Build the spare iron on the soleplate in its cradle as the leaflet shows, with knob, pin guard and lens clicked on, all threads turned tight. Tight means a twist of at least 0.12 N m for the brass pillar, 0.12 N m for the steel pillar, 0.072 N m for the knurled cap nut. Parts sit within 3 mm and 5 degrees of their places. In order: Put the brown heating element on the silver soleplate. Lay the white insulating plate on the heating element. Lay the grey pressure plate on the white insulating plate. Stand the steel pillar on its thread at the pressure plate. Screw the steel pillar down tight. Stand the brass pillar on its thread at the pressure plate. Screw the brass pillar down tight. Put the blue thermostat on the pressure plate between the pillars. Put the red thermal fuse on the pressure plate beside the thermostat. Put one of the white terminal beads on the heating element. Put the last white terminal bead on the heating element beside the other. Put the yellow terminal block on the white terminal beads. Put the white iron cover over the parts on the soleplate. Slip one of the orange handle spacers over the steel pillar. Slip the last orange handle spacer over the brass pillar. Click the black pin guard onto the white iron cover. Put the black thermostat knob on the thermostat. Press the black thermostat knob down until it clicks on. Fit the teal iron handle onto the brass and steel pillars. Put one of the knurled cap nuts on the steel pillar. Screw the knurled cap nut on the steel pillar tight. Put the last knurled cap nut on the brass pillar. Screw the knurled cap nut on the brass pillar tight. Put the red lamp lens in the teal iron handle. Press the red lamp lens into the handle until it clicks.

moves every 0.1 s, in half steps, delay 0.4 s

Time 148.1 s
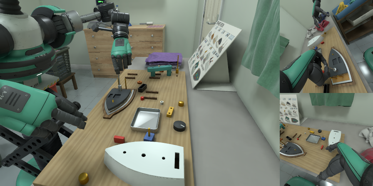C529 R451553324495580559596520480096t515491624i524602626m507603625r490540566l479539560e347531290 L476560402501600500508500600000t518462606i519448608m507455563r490458556l478458551e455509506

L494500501500618500500e524490396
L495502503500616500500
L495502503500616500500e507478410
L497500503502618500500e494438417
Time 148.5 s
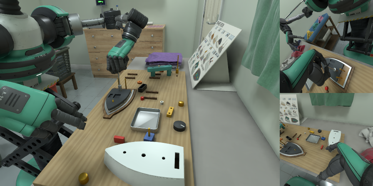C529 R451553324495580559596520480096t515491624i524602626m507603625r490540566l479539560e347531290 L475560401500600501572499569000t518462606i519447608m507455563r490458556l478458551e464516489

L497500505502616498500e484412428
L499500504500616500500e482434449
L499500504500608500500e487462470
L500500502500568500500
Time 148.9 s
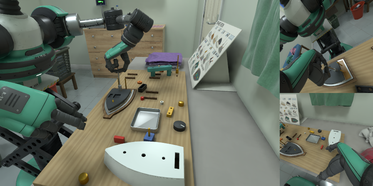C529 R451553324495580559596520480096t515491624i523602626m507603625r490540566l479539560e348531290 L474560402500600499598500479000t518462606i519447608m507455563r490458556l478458551e467514469

L500500502500526500500
hold
L500500500
Lt501487492i503513490
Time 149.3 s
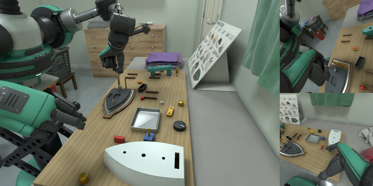C529 R451553324495580560596520481096t515491624i523602626m507603625r490540566l479539560e347531290 L474560403500600500549500413000t518462606i519447608m507455563r490458556l478458551e464500457

L500498500t500496498i501505497
L500498500498494500500t500501500i500499500
L500498500500472500500t500502500e500500502
L502500498500446500500t500502500i500498500
L502502498500418500500t500502500i500498500e504510520
